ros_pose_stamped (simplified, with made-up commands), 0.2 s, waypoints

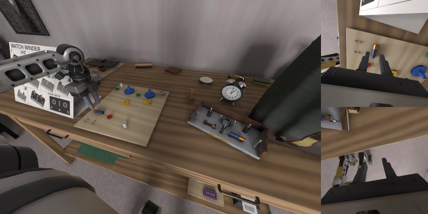R 329 -291 946, 0 0 -100, 16 -99 0, 44. L 335 487 846, 0 0 -100, 98 18 0, 29. Base. Head 27 41. Camera 115 38 1173, 67 34 -66, 45 -89 0
right_pose: {position: {x: 0.3291, y: -0.2905, z: 0.9461}, orientation: {x: -0.997, y: -0.080, z: 0.002, w: 0.000}}
right_gripper: {position: 0.0436}
left_pose: {position: {x: 0.3355, y: 0.4871, z: 0.8458}, orientation: {x: -0.642, y: -0.767, z: 0.000, w: 0.001}}
left_gripper: {position: 0.0288}
base: {forward: 0.0000, left: 0.0000, turn_left: 0.000}
head: {pan: 0.471, tilt: 0.715}

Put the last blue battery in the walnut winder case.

right_pose: {position: {x: 0.3290, y: -0.2908, z: 0.9461}, orientation: {x: -0.997, y: -0.080, z: 0.002, w: 0.000}}
right_gripper: {position: 0.0441}
left_pose: {position: {x: 0.3360, y: 0.4861, z: 0.8398}, orientation: {x: -0.641, y: -0.767, z: -0.001, w: 0.003}}
head: {pan: 0.469, tilt: 0.715}
